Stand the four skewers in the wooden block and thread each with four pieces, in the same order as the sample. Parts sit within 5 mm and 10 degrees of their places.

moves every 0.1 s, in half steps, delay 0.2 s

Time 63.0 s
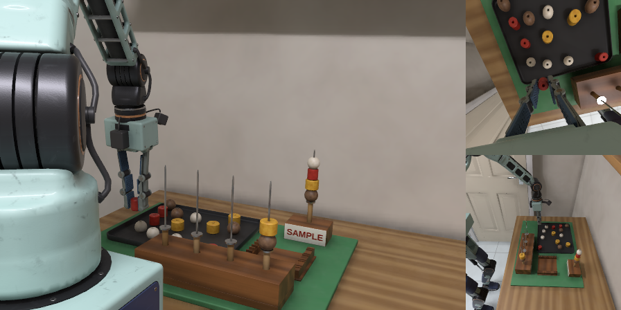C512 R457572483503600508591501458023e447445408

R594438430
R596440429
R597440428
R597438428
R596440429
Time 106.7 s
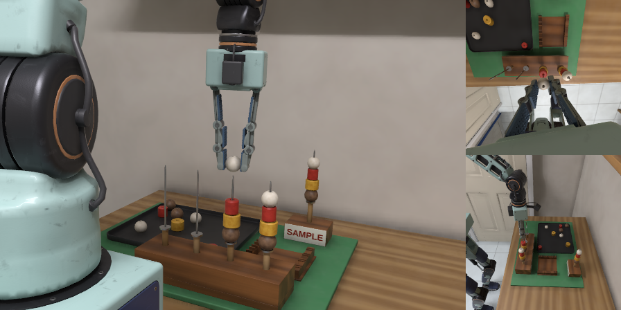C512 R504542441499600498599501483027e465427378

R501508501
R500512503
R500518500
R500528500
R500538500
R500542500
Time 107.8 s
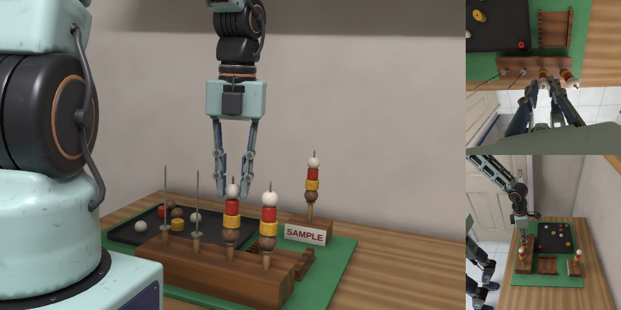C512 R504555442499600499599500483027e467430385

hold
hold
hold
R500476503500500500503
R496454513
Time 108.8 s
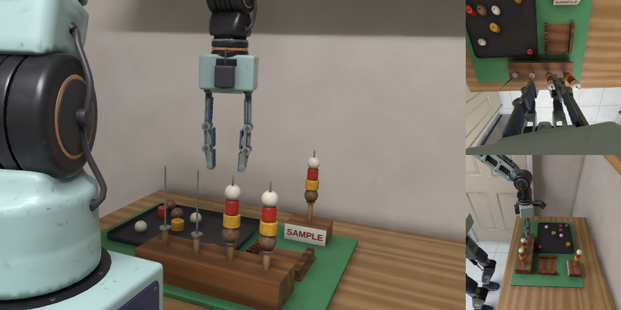C512 R499543456499600499599500483044e464431388

R451538615509516494500
R451542613513532490500
R449546614520546486500
R449548614524554485500
R451548613524556485500
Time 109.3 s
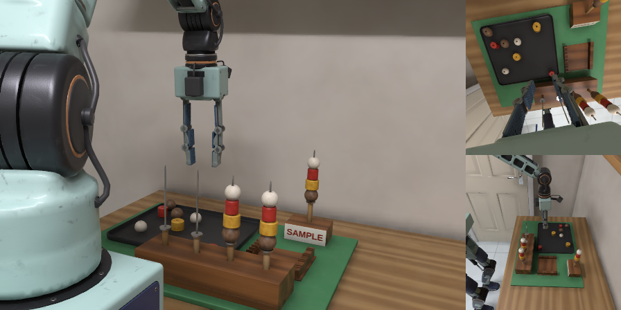C512 R486553487507600505592496461044e456445408

R454554610524554485500
R454564604524554482500
R458578594523552483500
R464588583521548485500
R477584556517536489500
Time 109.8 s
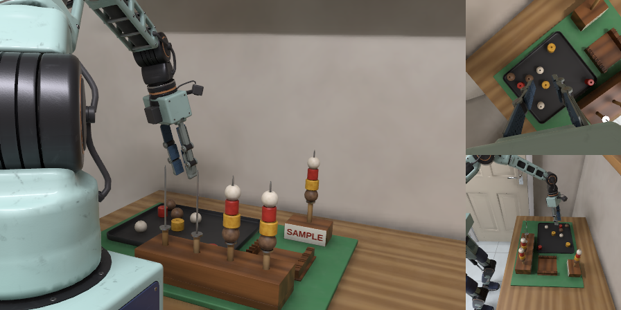C512 R473571518530594515556496417044e437471425

R486570531513520493500
R497548514509510497500
R500534506
R503522503
R501514501
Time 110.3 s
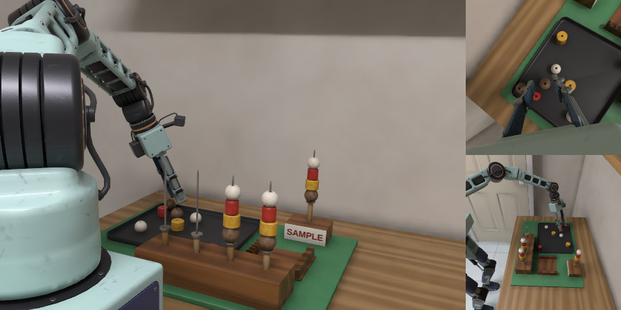C512 R470586524537591517543499410044e433491432

hold
hold
hold
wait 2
R500516497
R500530497500502500500
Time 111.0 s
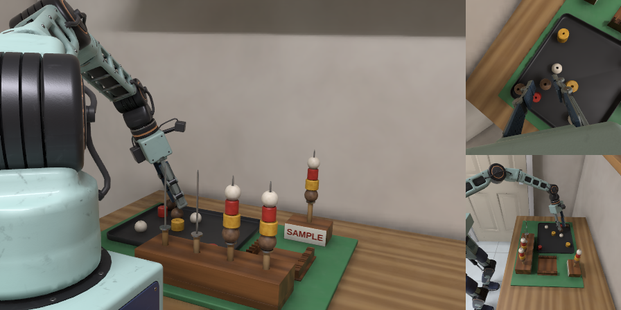C512 R470588525537591517543500410044e433491432

R501536499
R501532501
R500522500
R500512500
hold
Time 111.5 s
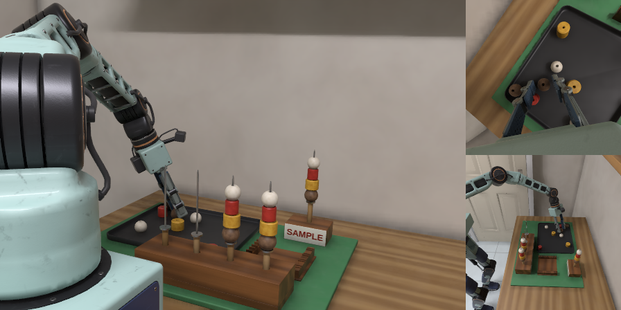C512 R470595524537591517542499409044e433496433

hold
R499500499500500500483
hold
hold
hold
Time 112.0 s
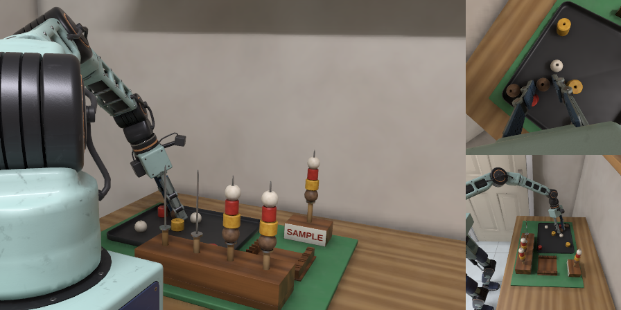C512 R470596524537591517542500409037e433497433

hold
hold
R500476500500500500497
R501448499
R506418480500496500500e480430477
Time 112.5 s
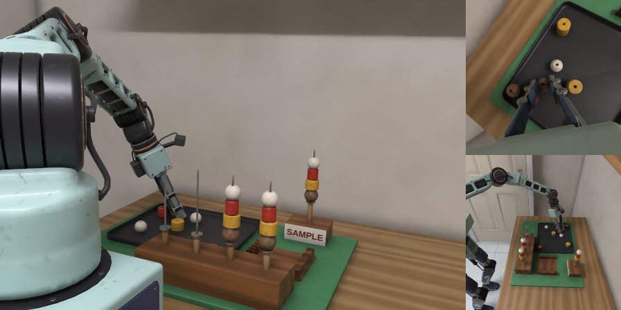C512 R470592524537591517542500409029e433495433

R512404455500492500500e474398462
R518402429500490500500e478376443
R524414410499490499500e489374432
R527422398499488499500e497378422
R527430393497488500500
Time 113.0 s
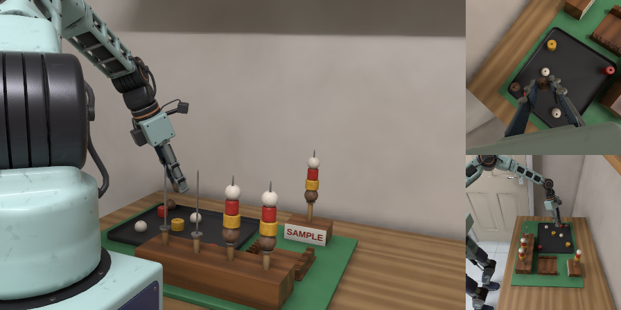C512 R474570510536591521549501413029e428467420

R528434389497490500500
R528438389499490499500
R528438389
R530438387496498499500
R530440387
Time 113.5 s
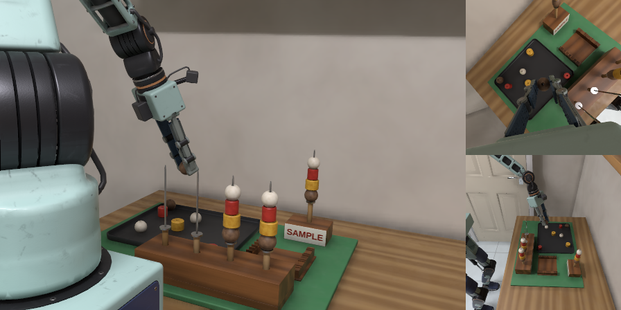C512 R481552479533591525558501418029e432439394

R528446389
R524460407
R519476428
R515492452
R509502472499502499500
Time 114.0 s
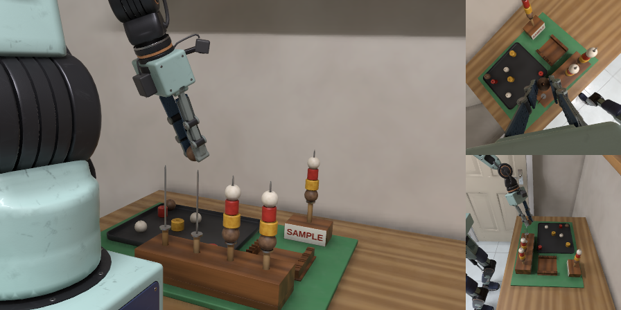C512 R487540451533591524558500419029e443425368

R506506486
R503506494
R501504499
R500502500
hold
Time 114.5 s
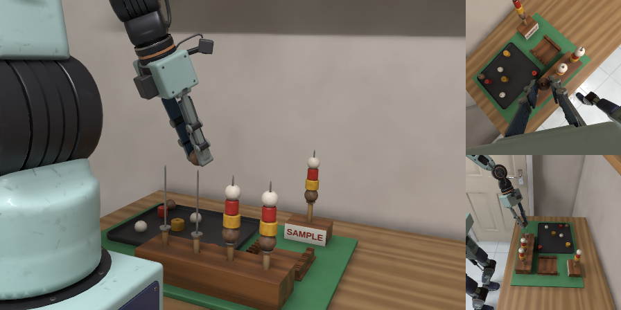C512 R488541448534591524558500418029e445424365

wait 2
R500506500
R499510499
R499514499
R500518500
R500530500
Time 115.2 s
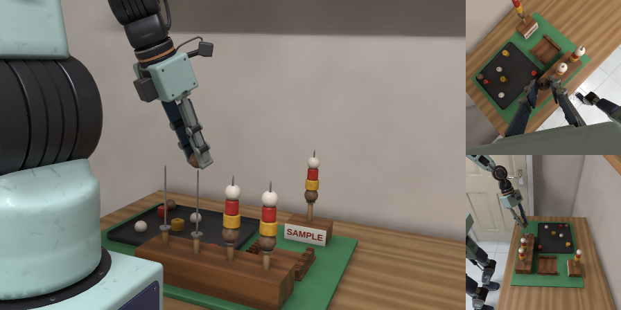C512 R488543448534591523558499418029e443424367

R500544500
R500562500
R500576500
R500582500
R499578499
